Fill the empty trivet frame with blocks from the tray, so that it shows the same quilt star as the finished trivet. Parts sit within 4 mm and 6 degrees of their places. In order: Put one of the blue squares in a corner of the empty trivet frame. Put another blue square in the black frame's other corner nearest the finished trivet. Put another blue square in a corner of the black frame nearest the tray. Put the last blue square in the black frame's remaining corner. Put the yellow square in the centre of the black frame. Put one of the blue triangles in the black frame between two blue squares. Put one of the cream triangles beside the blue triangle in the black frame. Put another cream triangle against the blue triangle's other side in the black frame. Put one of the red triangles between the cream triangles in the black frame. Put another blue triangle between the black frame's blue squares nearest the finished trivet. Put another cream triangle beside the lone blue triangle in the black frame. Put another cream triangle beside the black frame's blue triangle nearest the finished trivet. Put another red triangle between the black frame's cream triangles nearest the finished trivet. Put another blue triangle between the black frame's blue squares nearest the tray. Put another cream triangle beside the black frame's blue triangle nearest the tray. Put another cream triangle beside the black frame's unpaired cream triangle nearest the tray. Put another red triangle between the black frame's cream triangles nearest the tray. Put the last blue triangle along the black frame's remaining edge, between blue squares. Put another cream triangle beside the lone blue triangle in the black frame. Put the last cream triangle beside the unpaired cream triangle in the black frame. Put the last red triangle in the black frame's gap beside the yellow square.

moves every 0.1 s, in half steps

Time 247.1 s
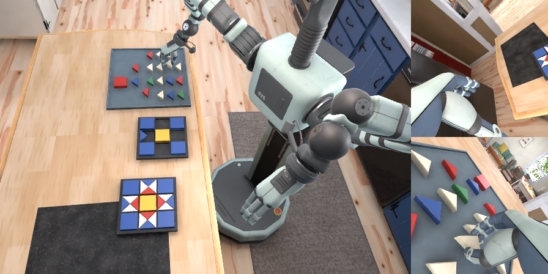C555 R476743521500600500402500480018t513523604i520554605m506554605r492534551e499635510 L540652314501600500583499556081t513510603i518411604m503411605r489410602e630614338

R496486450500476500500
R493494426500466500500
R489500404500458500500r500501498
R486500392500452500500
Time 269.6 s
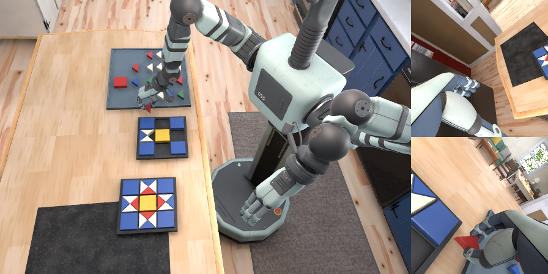C555 R458740449500600500400500495017t513522604i520552606m505553605r492535547e500623451 L540652314502600500583498556081t513510603i518411604m503411605r489410602e630614338

R528502389500496500500r499501500
R524502393498496500500
R521504405498496500500
R517504423
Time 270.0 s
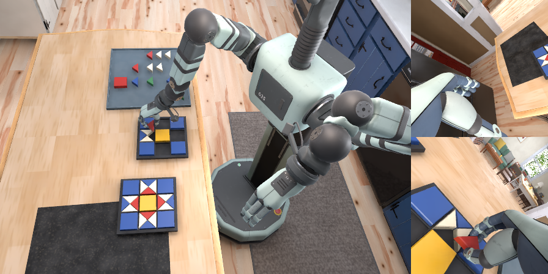C555 R462740429500600500400500492017t513522604i520552606m505553605r491536547e511624433 L540652314502600500583498556081t513510603i518411604m503411605r489410602e630614338

R512508452500498500500
R507510474e486526488
R504508492e472522505
R502504500498500500500e470518509
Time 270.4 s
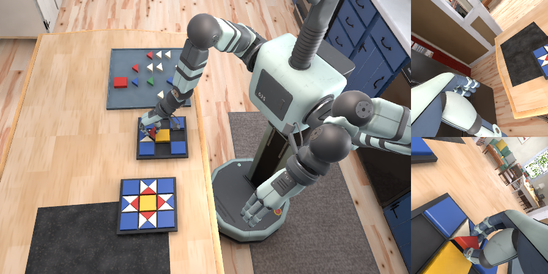C555 R464741421500600500400500491017t513522604i520552606m505553605r491536547e513625430 L540652314502600500583498556081t513510603i518411604m503411605r489410602e630615338

Re476518505
R502502504
hold
hold
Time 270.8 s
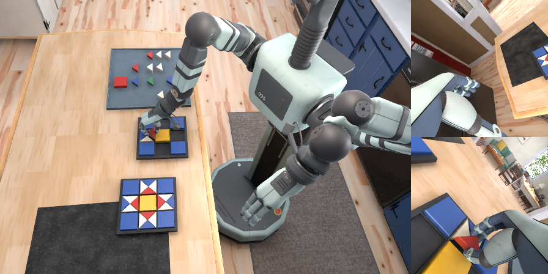C555 R464741421500600500400500491017t513522604i520552606m505553605r491536547e512625431 L540652314502600500583498556081t513510603i518411604m503411605r489410602e630615338

R502504502
R500508502
R502510504
R502512504
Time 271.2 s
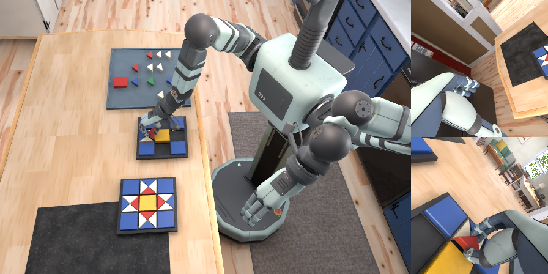C555 R463743421500600500400500491017t513522604i520552606m505553605r491536547e511626430 L540652314502600500583498556081t513510603i518411604m503411605r489410602e630614338

R502512504
R502510502
R502506502
R500504502
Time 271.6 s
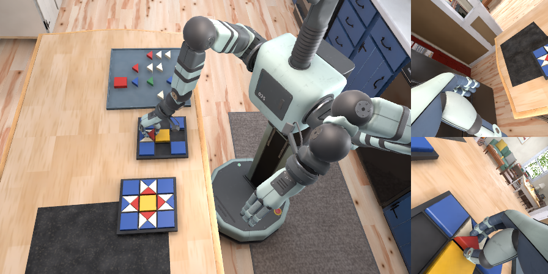C555 R463744421500600500400500491017t513522604i520552606m505553605r491536547e510628430 L540652314502600500583498556081t513510603i518411604m503411605r489410602e630614338

hold
hold
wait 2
Rt502507499i499496499m500497499
Rt501502500i500499500m500499500
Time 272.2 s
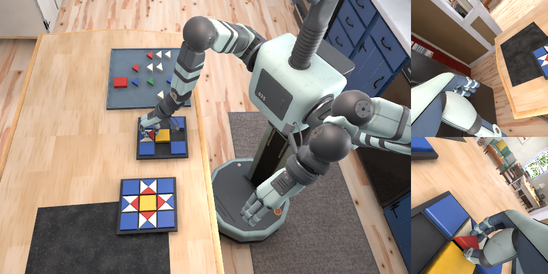C555 R463744421500600500400500491018t513522604i520552606m505553605r491536547e510628430 L540652314502600500583498556081t513510603i518411604m503411605r489410602e630614338

Rt499500500i500501500m500501500
Rt499500500
Rt500499500i500501500m500501500
Ri500501500m500501500
